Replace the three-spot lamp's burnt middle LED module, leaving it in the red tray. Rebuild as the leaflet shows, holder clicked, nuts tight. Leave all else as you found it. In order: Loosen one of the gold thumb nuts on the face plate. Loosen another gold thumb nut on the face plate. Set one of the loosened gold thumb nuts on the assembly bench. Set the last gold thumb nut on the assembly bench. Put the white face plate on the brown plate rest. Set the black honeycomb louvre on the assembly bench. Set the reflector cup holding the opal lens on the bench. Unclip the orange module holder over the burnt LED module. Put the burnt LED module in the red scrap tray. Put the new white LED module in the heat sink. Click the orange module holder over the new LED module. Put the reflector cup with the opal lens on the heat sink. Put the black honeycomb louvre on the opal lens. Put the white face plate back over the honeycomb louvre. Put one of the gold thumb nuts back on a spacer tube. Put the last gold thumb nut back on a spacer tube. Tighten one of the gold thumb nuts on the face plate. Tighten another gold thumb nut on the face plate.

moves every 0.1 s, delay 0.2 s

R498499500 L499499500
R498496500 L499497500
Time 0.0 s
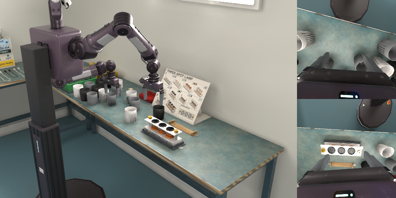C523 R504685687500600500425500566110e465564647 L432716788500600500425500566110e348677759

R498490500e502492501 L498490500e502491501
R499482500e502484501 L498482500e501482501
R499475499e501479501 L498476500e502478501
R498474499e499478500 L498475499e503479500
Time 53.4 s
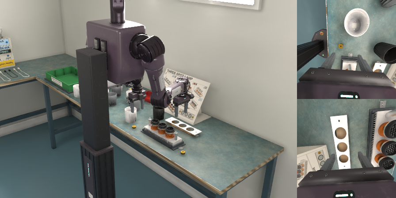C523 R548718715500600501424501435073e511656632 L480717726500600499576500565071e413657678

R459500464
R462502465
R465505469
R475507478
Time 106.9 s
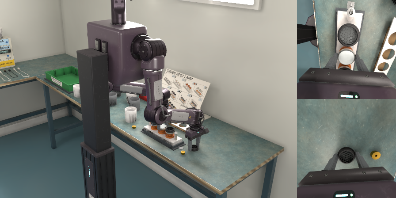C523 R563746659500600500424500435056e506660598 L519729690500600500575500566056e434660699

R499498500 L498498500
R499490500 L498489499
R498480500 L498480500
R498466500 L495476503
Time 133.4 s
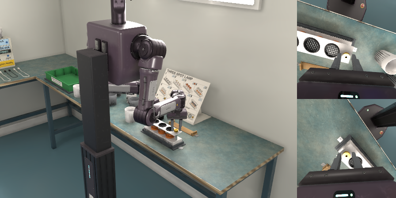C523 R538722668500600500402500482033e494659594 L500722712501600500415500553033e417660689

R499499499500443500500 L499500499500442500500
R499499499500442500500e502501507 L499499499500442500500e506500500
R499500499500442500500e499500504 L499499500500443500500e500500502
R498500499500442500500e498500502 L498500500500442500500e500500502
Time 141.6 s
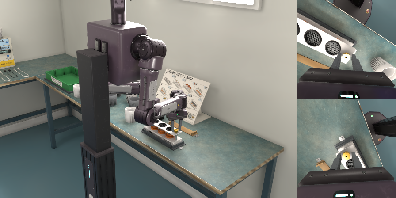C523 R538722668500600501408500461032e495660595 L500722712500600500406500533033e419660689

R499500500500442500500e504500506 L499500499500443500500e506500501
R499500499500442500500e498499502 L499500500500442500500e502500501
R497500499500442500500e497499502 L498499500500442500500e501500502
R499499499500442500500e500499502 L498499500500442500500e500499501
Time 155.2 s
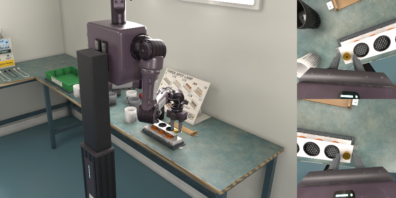C523 R537722668499600499581500442039e496660600 L499723712500600500528500404040e422661692

R504480495e523498484 L498480503e508498470
R506480493 L495480506e509497473
R504487496 L496488504e502498486
R501495499 L498496502e494500499
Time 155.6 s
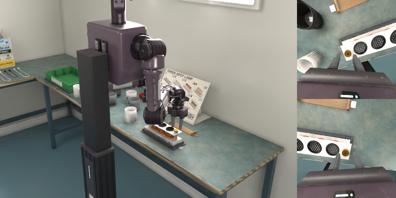C523 R539716667500600500581500442039e504660595 L499716714501600500528499404040e424660683

Le491500504
Le491500505
R505496495500500500540 L496495507500500500540
R517488486 L490487518e506499489
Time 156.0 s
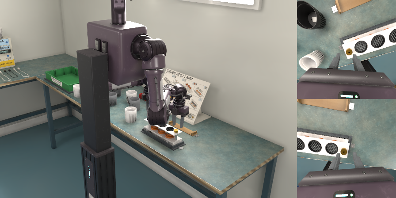C523 R540714667499600500581500442039e508659593 L499714715500600500528500404040e423660679

R526485480 L485484527
R529487479 L483487530
R525490482 L485491528e506500498
R518493487 L488494521e498501503
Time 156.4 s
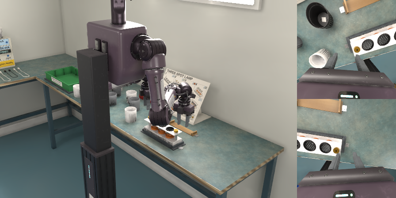C523 R548709661499600500581500442048e510658590 L494709724500600499528499404064e424659675

R510496492 L491497512
L496498505
R500500499500500499500
hold
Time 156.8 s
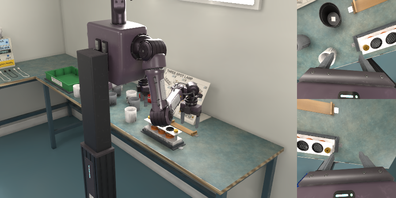C523 R555707656499600500581501442079e511658588 L490707732500600499528499404080e426659674

L499500499
hold
hold
hold
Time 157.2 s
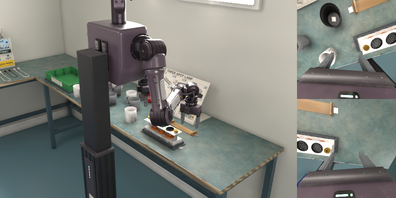C523 R555707656500600500581500442079e511658588 L490707731500600500528500404080e426659674

R499499499
hold
hold
hold
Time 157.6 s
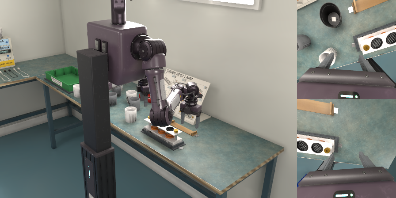C523 R555707656500600500581500442079e511658588 L490707732500600500528500404080e426659674

hold
hold
hold
hold
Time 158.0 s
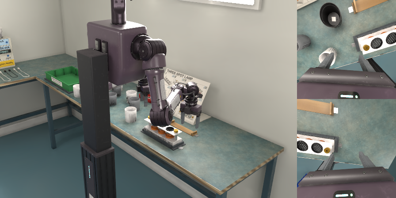C523 R555707656500600500581500442079e511658588 L490707731500600500528500404080e426659674

done
